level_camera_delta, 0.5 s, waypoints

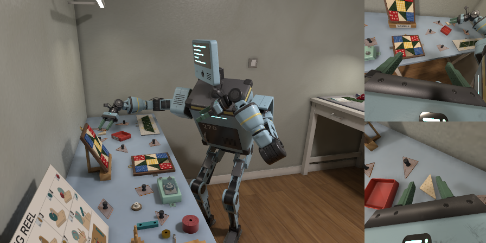R -529 593 1660, -32 56 -76, -92 1 39, 54. L 94 389 1274, -82 54 18, 20 -3 98, 110. Base. Camera 637, 0 31 95, 100 0 0

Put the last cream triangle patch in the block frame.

R500524494500498501500 L500500500 B500500500
